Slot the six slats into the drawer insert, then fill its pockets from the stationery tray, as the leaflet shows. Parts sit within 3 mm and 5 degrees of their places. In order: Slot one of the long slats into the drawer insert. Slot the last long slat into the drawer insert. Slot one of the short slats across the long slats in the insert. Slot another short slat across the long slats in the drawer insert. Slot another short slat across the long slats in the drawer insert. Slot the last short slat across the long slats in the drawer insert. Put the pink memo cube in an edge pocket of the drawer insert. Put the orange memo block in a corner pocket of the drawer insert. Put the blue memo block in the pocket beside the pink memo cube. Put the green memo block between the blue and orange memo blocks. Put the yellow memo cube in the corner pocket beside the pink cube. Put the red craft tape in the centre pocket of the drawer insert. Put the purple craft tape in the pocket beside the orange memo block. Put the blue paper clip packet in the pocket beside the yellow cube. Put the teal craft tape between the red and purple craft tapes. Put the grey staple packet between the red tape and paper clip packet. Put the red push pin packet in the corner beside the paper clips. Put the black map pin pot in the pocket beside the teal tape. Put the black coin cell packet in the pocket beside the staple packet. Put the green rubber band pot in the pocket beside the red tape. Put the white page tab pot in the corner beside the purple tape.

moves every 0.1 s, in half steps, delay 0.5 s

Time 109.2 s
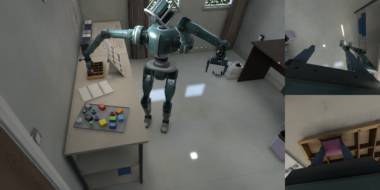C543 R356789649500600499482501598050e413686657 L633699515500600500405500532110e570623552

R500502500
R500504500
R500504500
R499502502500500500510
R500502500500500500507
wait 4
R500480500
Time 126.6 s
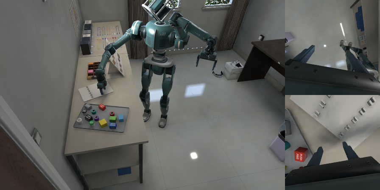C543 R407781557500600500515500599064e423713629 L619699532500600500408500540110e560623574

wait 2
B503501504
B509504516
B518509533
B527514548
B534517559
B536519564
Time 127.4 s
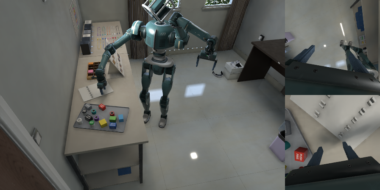C543 R407781557500600500515500599064e423713629 L619699532500600500408500540110e560623574

B535519564
B533517560
B527514550
B519510535
B510505518
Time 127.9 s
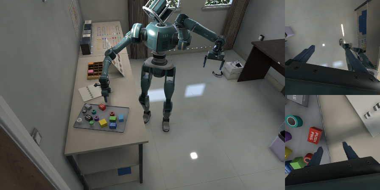C543 R422781527500600500501500600064e428713601 L636699531500600500404500527110e571623565

hold
R497500503
hold
hold
hold
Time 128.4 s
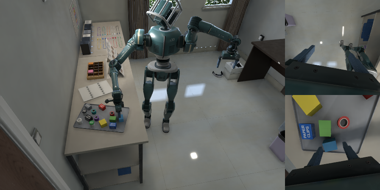C543 R452782487500600501481499598064e443713560 L660699534499600500400499507110e590623555

hold
hold
hold
hold
hold
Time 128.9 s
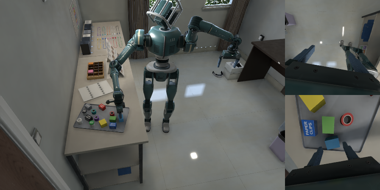C543 R453782486500600500480500598064e443713559 L661699535500600500400500507110e591623554

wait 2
R501520501
R504540501499500499500
R504542501
R503530500
R500516500
hold
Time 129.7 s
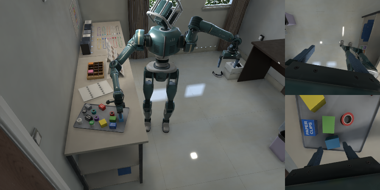C543 R453782486500600500480500598064e443713559 L661699535500600500400500506110e591623554

hold
R500500500500500500460
R500500500500500500460
R500500500500500500460
R500500500500500500460
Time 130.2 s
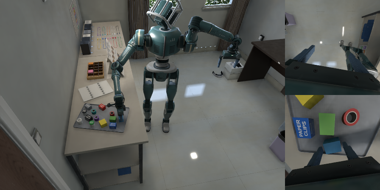C543 R454790486500600500480501598064e446716559 L661699535500600500400500506110e591623554

R500500500500500500490
R500500500500500500490
R500500500500500500490
hold
hold
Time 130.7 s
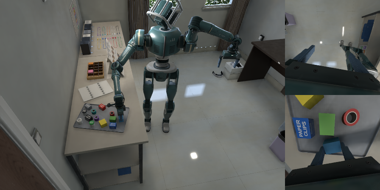C543 R454790486500600499480501598050e446716559 L661699535500600500400500506110e591623554

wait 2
R500480500
R500458500
R500438500
R497426503
R479424522501508499500
R460434544501518499500
R437462567500526500500
R423490585501532499500
R418502590501534499500
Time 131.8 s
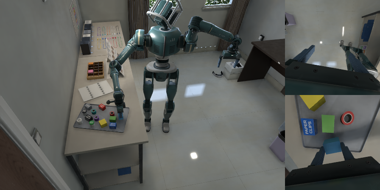C543 R454780486500600499480501598050e443713560 L661699535500600500400500506110e591623554

R421502590501534499500
R421500590500534500500
R419502589500532500500
R419502589501532499500
R419502589501534499500
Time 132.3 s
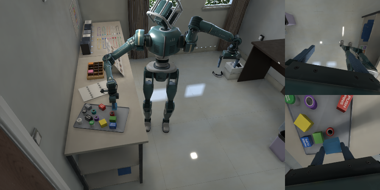C543 R439769503501600499501501600050e427707574 L661699535500600500400500507110e591623554

R421500587500532500500
R421500587500532500500
R418502590501534501500
R419502589501534501500
R418500590500532500500
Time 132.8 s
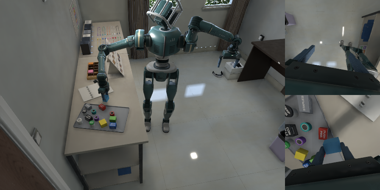C543 R417769527501600499533501595050e415697598 L661699535500600500400500506110e591623554

R419500589501532499500
R419500589503534500500
R418502590501534501500
R418502590501532501500
R421500587501532501500
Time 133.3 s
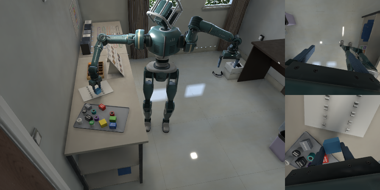C543 R395770551500600499561501580050e412681615 L661699535500600500400500506110e591623554

R428502583501530501500
R439506569501524501500
R461516543501516501500
R485524519
R496518504
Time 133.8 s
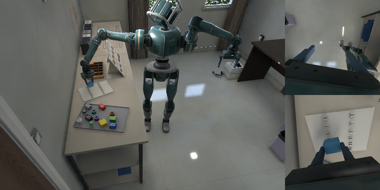C543 R372770576500600499582500557050e413671621 L661699535500600500400500506110e591623554

R500506500
hold
hold
B499500499
B493497489
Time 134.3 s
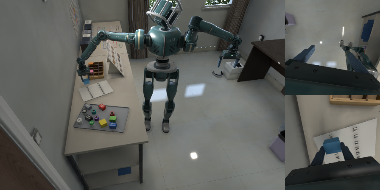C543 R361774589500600500590500543050e413674620 L661699535500600500400500506110e591623554

B482493473
R499500504499502499500 B471489456
B463486444
B460486441
B463487446
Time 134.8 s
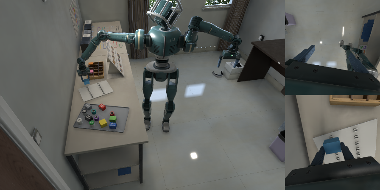C543 R361774590499600500590501543050e413674620 L661699535500600500400500507110e591623554

R501498498 B473490459
B485494475
hold
hold
hold
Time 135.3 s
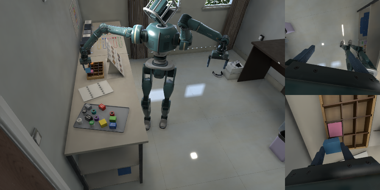C543 R354774643500600500597500525050e410674659 L638699534500600500403500525110e575623564

hold
hold
hold
hold
hold
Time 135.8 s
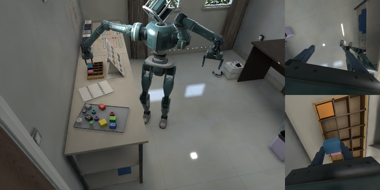C543 R354774660500600500598500519050e411674678 L631699534500600501405500531110e568623570

hold
hold
hold
hold
hold
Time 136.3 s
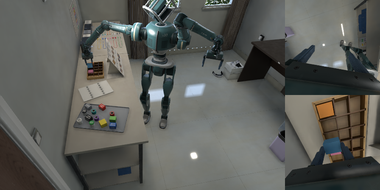C543 R354774660500600500598500519050e411674678 L631699534500600500405500531110e568623570

hold
R500518507500502500500
R499538513
R498554511499502502500
R499558506
R501546503500500500500
R500530500
R500516500
